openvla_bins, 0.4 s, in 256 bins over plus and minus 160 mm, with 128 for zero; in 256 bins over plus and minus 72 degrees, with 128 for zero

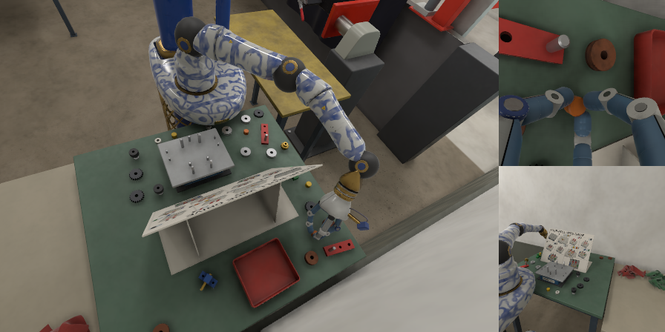R 205 207 720, -39 84 38, -91 -28 -31, 15, tips 0 -18 146, 9 5 144, -14 9 146. Base. Camera 725, 12 -51 -85

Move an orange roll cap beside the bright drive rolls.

121 87 117 129 128 128 0 128 128 128 128 128 128 128 128 128 128 128 128
